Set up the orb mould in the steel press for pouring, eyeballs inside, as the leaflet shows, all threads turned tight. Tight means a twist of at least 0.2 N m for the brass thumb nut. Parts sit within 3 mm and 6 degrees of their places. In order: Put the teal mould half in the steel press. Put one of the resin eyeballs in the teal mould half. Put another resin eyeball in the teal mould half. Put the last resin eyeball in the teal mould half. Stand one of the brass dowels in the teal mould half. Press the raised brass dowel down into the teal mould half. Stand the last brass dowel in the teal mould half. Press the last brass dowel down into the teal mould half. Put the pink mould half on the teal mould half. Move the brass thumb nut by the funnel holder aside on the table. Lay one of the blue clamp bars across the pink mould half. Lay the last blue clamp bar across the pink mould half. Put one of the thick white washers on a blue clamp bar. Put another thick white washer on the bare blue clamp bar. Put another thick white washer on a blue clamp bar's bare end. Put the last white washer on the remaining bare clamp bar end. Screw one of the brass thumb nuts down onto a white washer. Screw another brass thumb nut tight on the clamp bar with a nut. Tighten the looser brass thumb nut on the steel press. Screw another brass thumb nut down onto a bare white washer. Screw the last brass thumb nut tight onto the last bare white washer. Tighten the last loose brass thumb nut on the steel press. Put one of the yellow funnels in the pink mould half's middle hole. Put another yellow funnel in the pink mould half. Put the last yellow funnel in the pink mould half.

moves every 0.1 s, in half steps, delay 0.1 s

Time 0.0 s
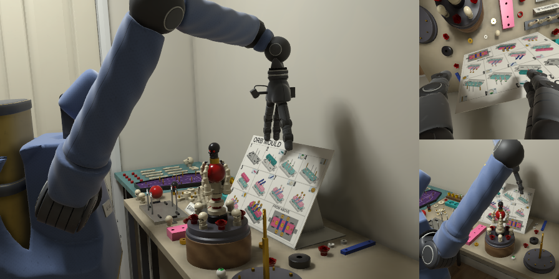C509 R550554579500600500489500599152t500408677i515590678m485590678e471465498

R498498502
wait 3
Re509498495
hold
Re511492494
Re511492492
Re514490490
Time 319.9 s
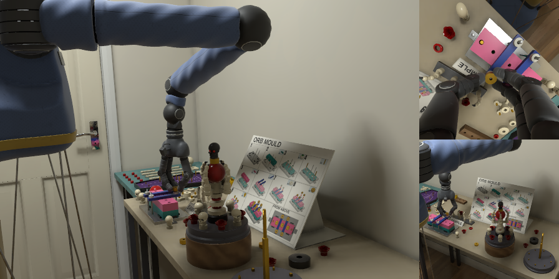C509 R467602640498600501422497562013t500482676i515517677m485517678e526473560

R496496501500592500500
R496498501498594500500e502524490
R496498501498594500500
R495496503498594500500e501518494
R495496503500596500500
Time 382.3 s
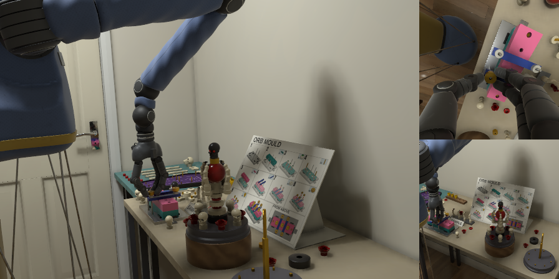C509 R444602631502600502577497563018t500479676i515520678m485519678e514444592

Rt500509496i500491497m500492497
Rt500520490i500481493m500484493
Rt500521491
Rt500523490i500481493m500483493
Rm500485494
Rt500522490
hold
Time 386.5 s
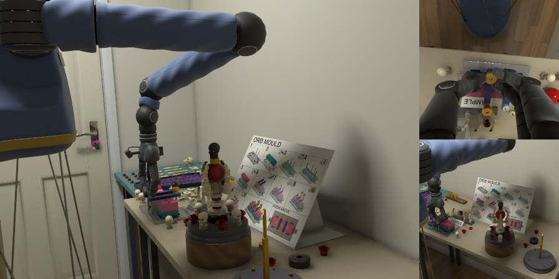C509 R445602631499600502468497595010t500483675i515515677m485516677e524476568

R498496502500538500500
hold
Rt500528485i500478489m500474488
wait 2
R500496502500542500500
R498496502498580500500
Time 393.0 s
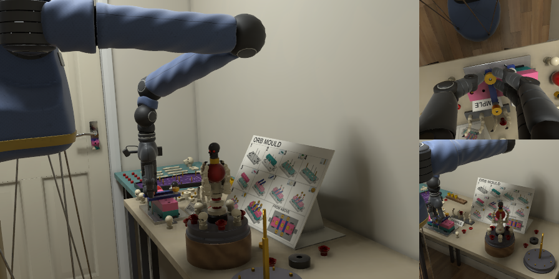C509 R444602631499600503487497599020t500478676i515517678m485523679e524478568

R502498500i500512500
Rt500499500i500505500m500500499
Ri500500501
Ri500498500
hold
Ri500499500
hold
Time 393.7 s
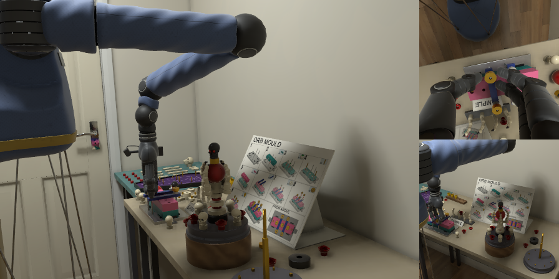C509 R445602631499600503488497599028t500474676i515525678m485525678e524478568

hold
R498486502
R498472502500496500500t500499500i500501500m500501500e503470496
R498460502500476500500e500458498
R500456502500452500500
R505468505500430500500
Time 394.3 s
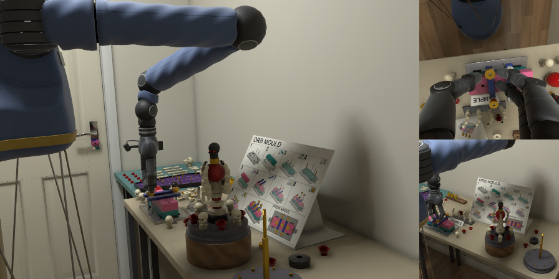C509 R445596631499600503476497597030t500473676i515525678m485525678e524472569

R509482505500416500500
R511492508500410500500
R511494508500408500500e500474498
R511496508500408498500
R511496508502408498500
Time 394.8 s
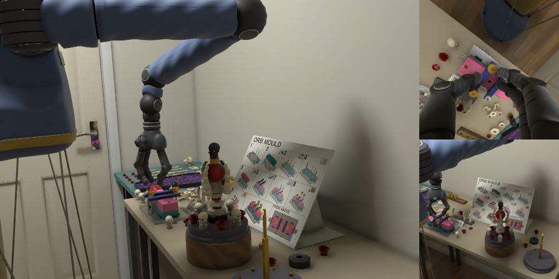C509 R448592632498600501414497552030t500473676i515526678m485525678e525465568

R511496508502408500500
R513498506500408500500e500478498
R513498508500404500500e497476506
R511498508500404500500e497474508
R511498508502406500500e495476507
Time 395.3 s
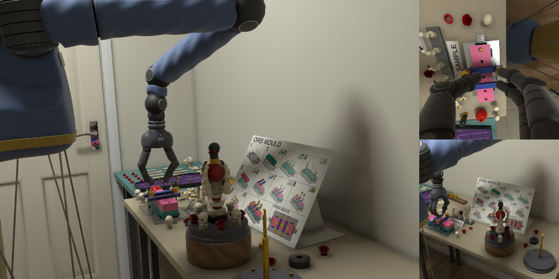C509 R452592634497600499405497469030t500473676i515526678m485525678e524459569

R511500508502404498500
R511502508500402498500
R513500508500404500500
R511500508500406500500e497478506
R511500506502404500500e495472507
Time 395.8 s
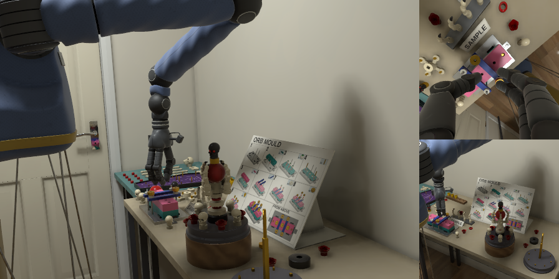C509 R456593636499600497464497407030t500473676i515526678m485525678e522454573

R511500508502404500500e492476511
R513502508500404500500e495478509
R511502506500406500500e495480507
R511500508502404500500e493478509
R511502508502402498500e495478505
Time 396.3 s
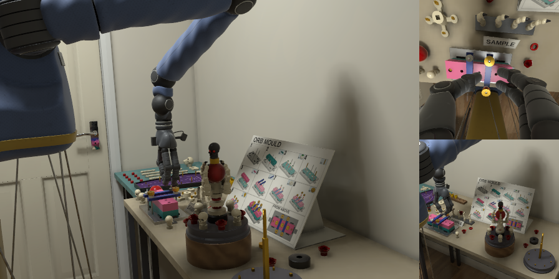C509 R460594637501600497549497413030t500473676i515526678m485525678e520447577

R511502508502404498500e495480503
R511502506500406500500e495480503
R513502506500404500500e495478503
R511504508500404500500e495482505
R511506506502406500500e493484505
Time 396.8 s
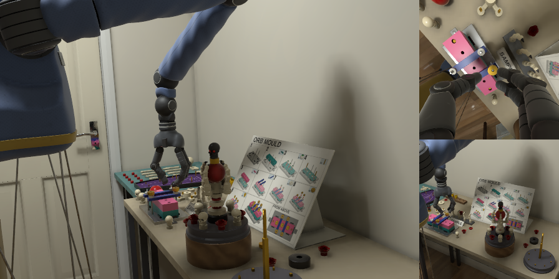C509 R463595639503600499598497483030t500473676i515526678m485525678e518441579

R507512505502416500500e495492505
R504522503500434500500
R500528502500458500500
R498526500
R498518502
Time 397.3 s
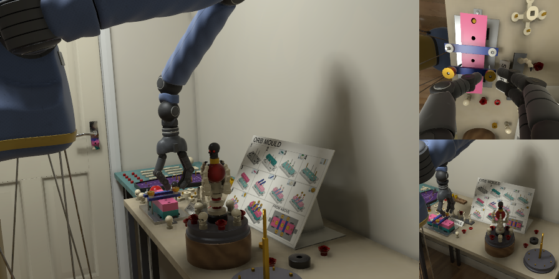C509 R465600640502600501591498541030t500473676i515526678m485525678e517440582

hold
R496500501500500500500
hold
hold
Rt500504500i500495500m500495500
hold
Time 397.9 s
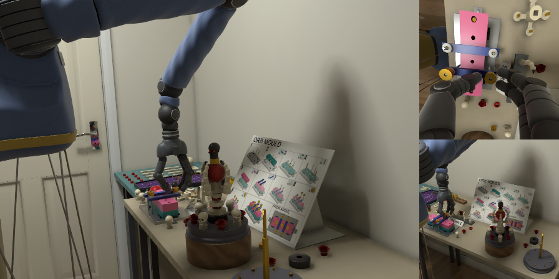C509 R465602640502600501591498541030t500473676i515526678m485525678e517442583

Rt500504500i500495500
Rt500504500i500495500m500495500
Rt500504500i500495500m500495500
Rt500504500i500495500
Rt500503499i500496499m500497499
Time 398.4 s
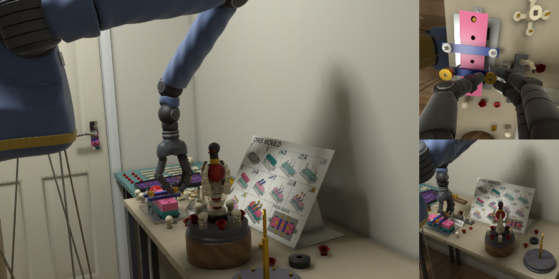C509 R465602640502600501591498541018t500479676i515520678m485519678e517442583

Rt500516493i500487494m500487495
Rt500528486i500477490m500478490
Rt500533482i500474487m500474488
Ri500474488
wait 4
R500494502
hold
hold
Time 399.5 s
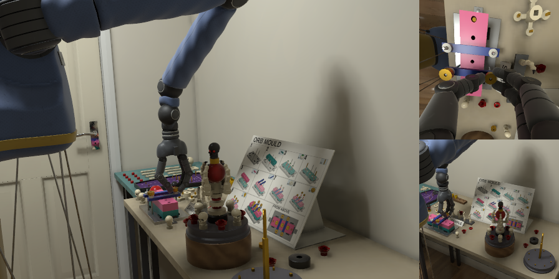C509 R465602640502600501591498541012t500482675i515516677m485517677e517442583

R500494502500524500500
R498494502500550500500
R497494504500574500500
R499494504498590500500t500530484e508524487
R499494504498598500500t500527486i500479491m500477490
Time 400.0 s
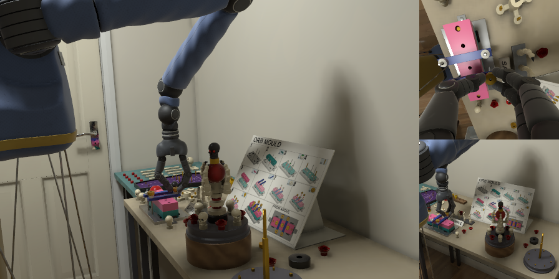C509 R465602640502600500600498502010t500483675i515514677m485516677e518445581

R499494504498600498500t500530484i500479490m500475489
R500494502500600498500m500474488e511528481
R500494502500604500500
R500494502500604500500
R500494502498606500500e509530479
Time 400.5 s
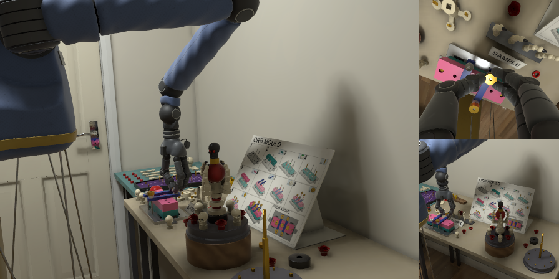C509 R466602641501600498562498422010t500483675i515514677m485517677e521452577

R500494502498604500500
R499494504498604500500
R500494502500604500500e511530469
R500494502500606498500
R500494502498606498500
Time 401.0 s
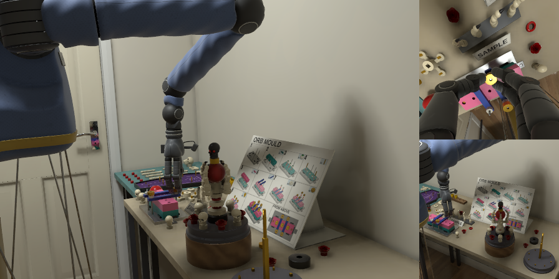C509 R466602641499600498473497404010t500483675i515513677m485517678e523461571

R500494502498604500500
R500494502500606500500e509530467
R498494502500604500500m500472486
R498494502500604500500e507524471
R497494504500592500500
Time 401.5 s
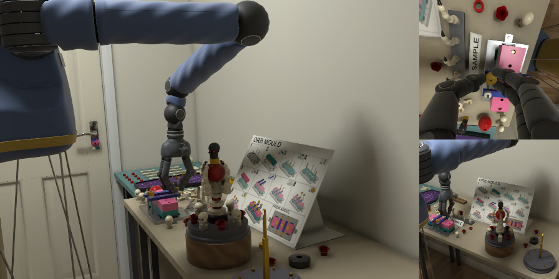C509 R467602640497600499404497474010t500483675i515514677m485518678e526471563

R497494506500558498500
hold
hold
R499494506500508500500
R499494506500542500500
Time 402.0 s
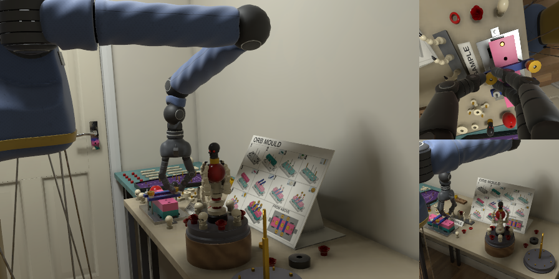C509 R467602640498600500400498498010t500483675i515514677m485518678e526473561

R497494504500580500500
R499494504500574500500e503516482
R499494506500538500500
hold
hold
